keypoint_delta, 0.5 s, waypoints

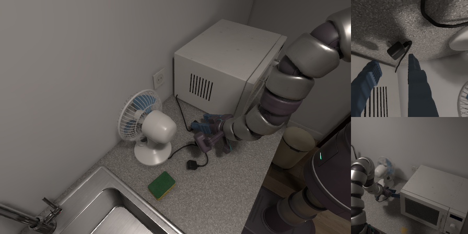R 92 668 524, -48 66 58, -77 0 -63, 63. Camera 737, 0 76 65, 100 0 0

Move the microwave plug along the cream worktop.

R506507487503501499502500500
